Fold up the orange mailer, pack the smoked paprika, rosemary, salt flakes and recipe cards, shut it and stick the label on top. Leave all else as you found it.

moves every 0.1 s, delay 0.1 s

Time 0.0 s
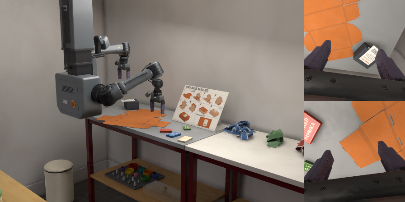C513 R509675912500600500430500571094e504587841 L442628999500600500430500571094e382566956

hold
R500498500 L500498500
R500492500e500492500 L500492500e500492500
R500483500e500483500 L500483500e499483500
R501477501e500478500 L500476500e501478499
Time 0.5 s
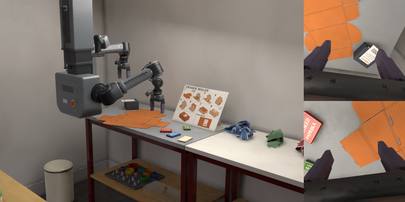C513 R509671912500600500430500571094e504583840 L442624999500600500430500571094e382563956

R500475500e499477500 L500475500e504479497
R500476500e499478499 L501477500e503479497
R500479500e500480500 L500479500e501480499
R500481500e500481500 L500480500e500480500
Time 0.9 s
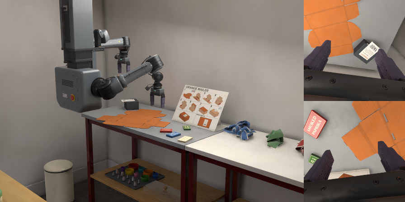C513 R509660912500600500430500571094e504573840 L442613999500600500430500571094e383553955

R500481500e500480500 L500481501e500480501
R500480500e500480500 L500481500e499480501
R500482500e500481500 L500482500e499480502
R500487500e501483501 L500486500e496481505
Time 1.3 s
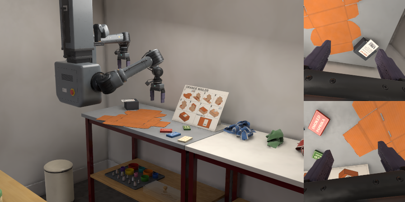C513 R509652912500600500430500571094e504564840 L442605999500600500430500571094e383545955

hold
hold
hold
R500498500
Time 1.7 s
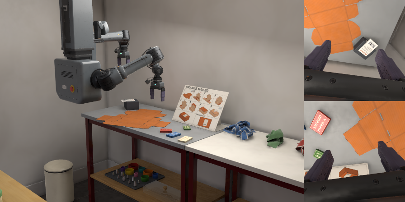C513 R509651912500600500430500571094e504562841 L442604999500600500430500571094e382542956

hold
B500499501
B499494511
B497486528
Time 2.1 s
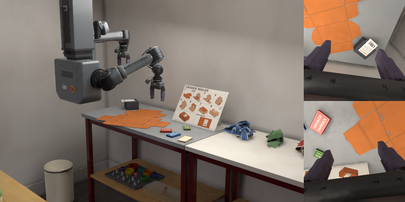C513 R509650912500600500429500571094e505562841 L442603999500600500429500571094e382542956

B495478544
B495474551
B495476547
B496483535
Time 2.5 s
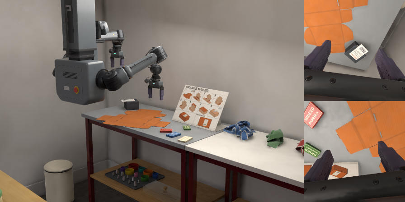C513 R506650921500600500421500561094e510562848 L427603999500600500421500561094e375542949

B498492516
hold
hold
hold
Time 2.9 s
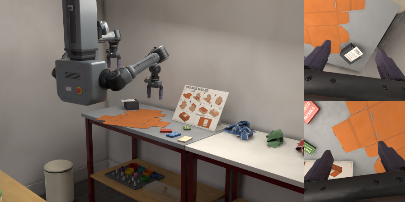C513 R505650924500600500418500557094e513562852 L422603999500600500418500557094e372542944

hold
hold
R492497476502481500460 L515504497491508487460e483502510
R485495453505461500460 L528507493480516474460e470510522
R487497448505454497460 L524505488474516470460
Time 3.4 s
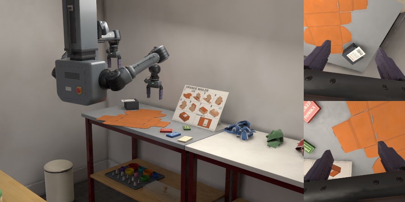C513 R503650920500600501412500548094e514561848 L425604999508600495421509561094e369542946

R493499456504454492500 L515501486472513470500
R499502465502455489500e504496465 L508499486471510469500
R505505472501456486460e500496475 L504500487470508469460
R509506480498457484460 L502503491472507468460
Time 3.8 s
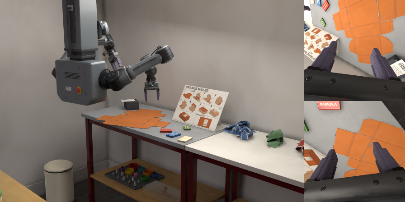C513 R500649900507599509402508480068e519560827 L433605994543577453451564559064e356554959

R511507485496458483460 L501509494477506466460
R513508491494458483460 L498518497487505465465
R515508495491458482460e497495506 L496527497499504466500
R515508501489459481460e494492515 L493537493514504471500
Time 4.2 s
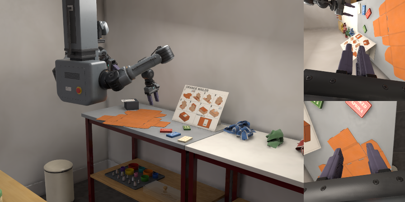C513 R505652893523596515439526425043e520559822 L433610991563531429496593537006e342581971

R515509505487460481472e494493521 L489546488526505477500
R515510511485461481500e493495528 L487549486535507483500
R516509517483462481500e491496535 L486549486539509489500
R515510524480463481500e487497544 L486546488540512493500
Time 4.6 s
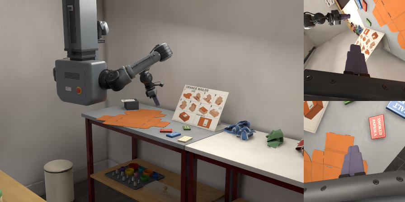C513 R513657896543589517509514401000e516556835 L429631985567535434534564569000e325593970

R514511531478464481500e482499551 L486544491540516495500
R511513540476465482500e476504558 L486543494538519497500
R506515548474467484500e469509563 L487542497536522498500
R499519555473471488500e463516566 L490540500534526499500
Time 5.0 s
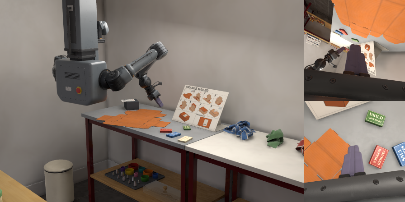C513 R518662912558580514558472423000e505558860 L423651981555566449557515581000e323586969

R492522559474476492500 L492539503532528500500e519488502
R483524559476482499500 L495538506530530501500e526488502
R476526555479488506500 L496537507528532503500e528494503
R470526548483493515500 L499534509525534503500e533498503
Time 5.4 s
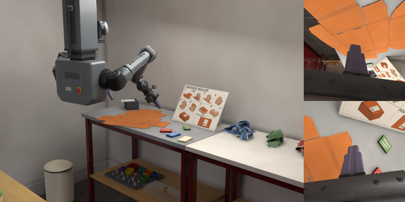C513 R513672936560580503575445462000e487571885 L420668983535587465587484547000e334581970

R465527542487496523500 L500535510522535505500e535504503
R462530540495499533500e495544514 L504535512521535506500e539507501
R462534540503503542500e509549504 L507535514520536507500e543511500
R469534538511507544500e518551496 L510535515518538508500e545517499
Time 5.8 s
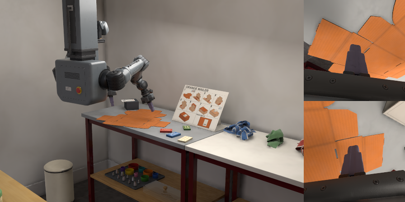C513 R499683953531595492591468473000e481584892 L420682987516597481598483498000e346583971

R476532536517509540500e523549489 L511535515516537509500e542521495
R489530522513507525500 L508532510511524506500e528523497
R498526508 L503527503e512519499
R499515503502501502500 L499516501e503511500
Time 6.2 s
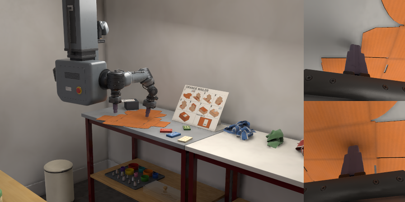C513 R489698967478597508590524464000e487604891 L424697993500600499586499449000e363591970

Le500505500
R500508500 L500501500500500500500
hold
hold
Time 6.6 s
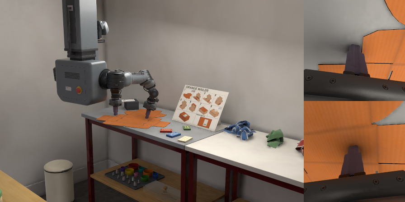C513 R488700967476597510589526464000e486606891 L424701993500600500585500448000e364594970

L503501499
R500507500 L507502499
L509502498
L508502498501500498500
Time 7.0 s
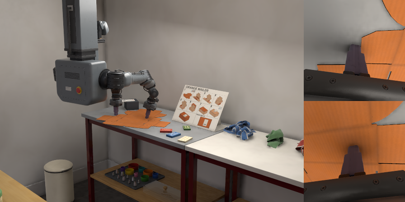C513 R488700967476597510589526464000e486606891 L425701994499600500586501448000e366595969

L506501498509500493500
L507498498518500485500
L509494497521494479500
L511490496517488477500
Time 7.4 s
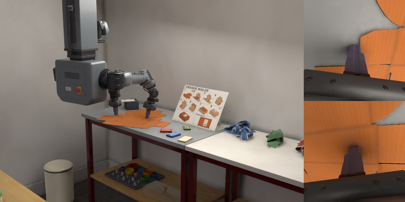C513 R489700968476597510590526464000e486606891 L426699994515596523587498451000e353594972

L513485493505485478500
L516482490492486478500e469501501
L522481487481495480500e473502500
L528482485476506483500
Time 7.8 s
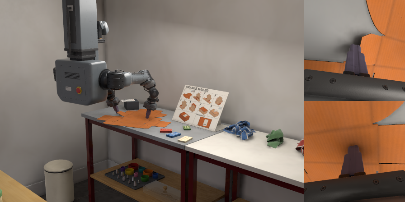C513 R489700968477597510590525463000e486606891 L431692992538590522590470469000e339594972

L535487482477512490500
L535490484481512499500
L535497484486510506500
R499506497 L532506486492506510500
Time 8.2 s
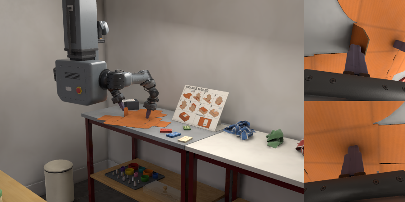C513 R489700968477597510590526464000e486606890 L447688985542590489583457465000e351596972

R510497493499498498500 L527514488498503511500
R526487486497496494500 L520519490502501510500
R546486480496495490500 L513520493503500509500
R556492478496493488500 L508517496503499507500
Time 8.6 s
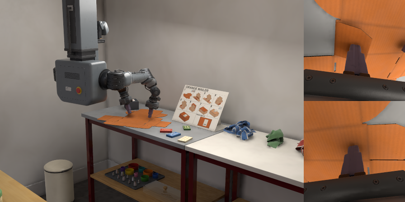C513 R500696963484599506593517468000e489602889 L456695981528595488588470463000e371598968

R556500476496492488500 L503512499502499504500
R551503479496493488500e503503497 L500508500
R533510486498496492500e500513500 L499505500
R512517494499498497500e495517502
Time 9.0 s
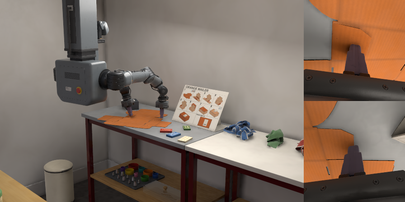C513 R521697955499600501597501477000e491603888 L457698980524596490589474464000e375599966

R503514498e495511502
hold
hold
hold
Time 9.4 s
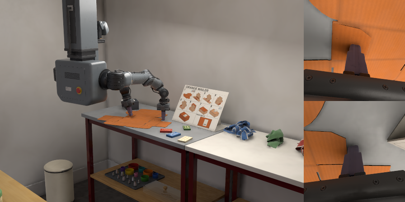C513 R521701954500600500597500477000e490606889 L457698980524596490589474464000e375599966

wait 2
R497501502
R495501503
R495501503
R496502501501501500500
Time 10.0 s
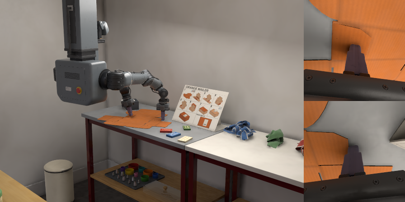C513 R521701955500600500597500477000e488607889 L457698980524596490589474464000e375599966

R496503500506500499500
R496501501513500499500e548487464
R496499502516500498500e549491459
R495497502518501499500e544496455
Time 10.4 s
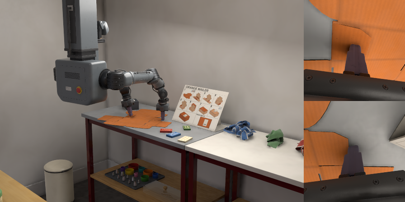C513 R520700955504599515597500476000e504602877 L457698980524597490589474463000e375599966

R493493504523507501500e543502449
R490488504524513506500e536504449
R486483504516515514500e522505463
R482482506507512522500e510506484
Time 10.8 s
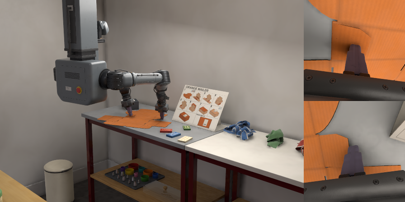C513 R518695956502591542591516462000e519603858 L457698980524597490589474464000e375599966

R476483509499501527500e498505503
R468485511494491528500e486501524
R461490514490488521500 L501505498500501500500
R463493514487488511500
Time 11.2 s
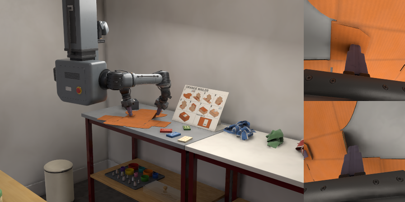C513 R509690959470588536582543463000e517603861 L457698981524597490590474464000e375599966

R464500515486491503500
R468508514488495497500
R474515511491498492500
R481519507494499490500
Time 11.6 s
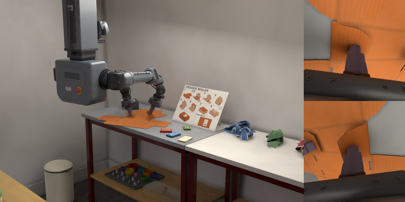C513 R493692966467593514586536464000e494603886 L457698981523597490590475463000e375599966

R488519504496500491500
R494516502498500494500 L501498497
R498510501499500497500 L503480494
R499499499 L503465488e493476502
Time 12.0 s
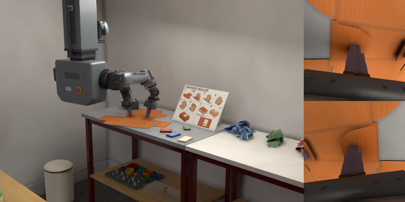C513 R490698967475596510589527463000e488605890 L457697980523597490589475463000e375599966

R498479498 L496466477e485474504
R496465491 L486480462
R495467477499500498500 L477494449
R496478462498500496500 L473505440
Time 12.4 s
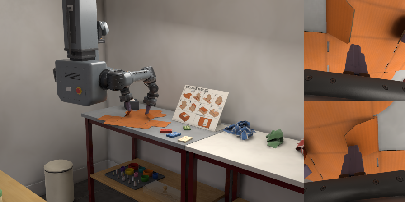C513 R488687962478597510590524463000e497597884 L452685964524597491589474463000e366589969

R499491447497501495500 L471516437
R504502437497503494500e540489455 L473522439e492511503
R511511435496504494500 L475524442e498513502
R517516436496505494500 L479523451e504516500
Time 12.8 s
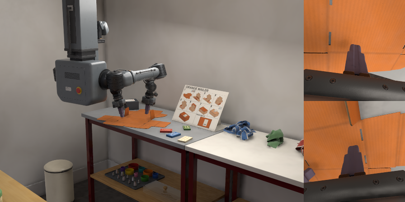C513 R489685941486599507590516459000e511592870 L441692940524597491589474463000e362593970

R519518436496506494500 L487524470e506517500
R519517438496506493500 L495521488e504513500
R517517443496506494500 L498512497
R514519452497505495500
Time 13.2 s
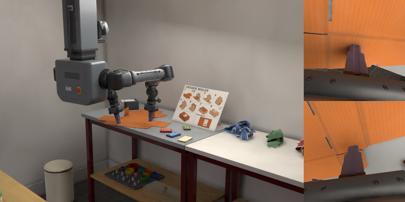C513 R499693911497600502586503450000e524593847 L437700929524597491589474463000e363599970

R509521470e505515483
R503519488499501499500
R500511497
R500503499
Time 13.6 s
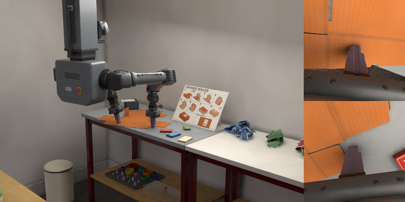C513 R501701903500600501585500448000e526598842 L437700929524597491589474463000e363599970

hold
hold
R493501499
R487502499
R488502499
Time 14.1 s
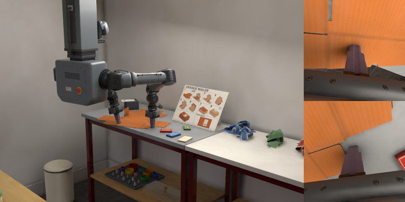C513 R499701903500600501585500448000e526598842 L437700929524597491589474463000e363599970

R492501500498500502500
R494500500489500508500
R494497500481499515500 L499507499
R492493500479493520500e480493541
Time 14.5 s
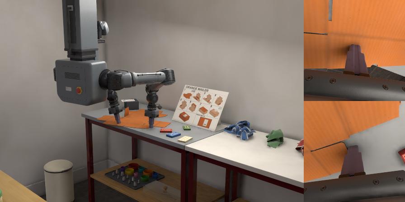C513 R498700903490598485585501448000e523599850 L437700929524597491589474463000e363599970

R490489502484487522500e478486542
R488484507497485522500e489489519
R485483509509486520500e504495492
R479484510519496518500e519499462
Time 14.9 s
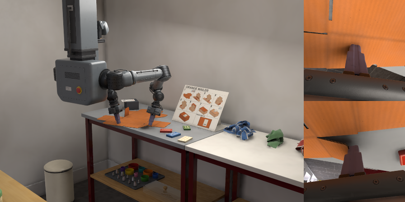C513 R495695903469590470591519463000e517594860 L437700929524597491589474463000e363599970

R472484514524506516500e526506443
R465487514523511508500
R465490515519512499500
R465497515513510494500
